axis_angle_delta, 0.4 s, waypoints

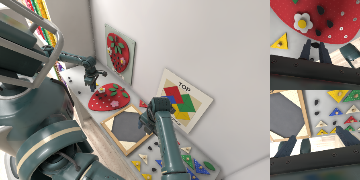R 369 -288 169, 1 0 -100, 8 -100 0, 110. L 359 218 65, 1 1 -100, -79 -62 -1, 22. Base. Camera 79 -434 742, 52 49 -70, 75 -66 9

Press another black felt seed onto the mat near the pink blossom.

right position: 0.0 0.0 0.0
left position: 0.8 -7.8 -0.2; rotation: 0.00 0.01 -1.00 28.0; gripper: 2.0
base: 0.0 0.0 0.0
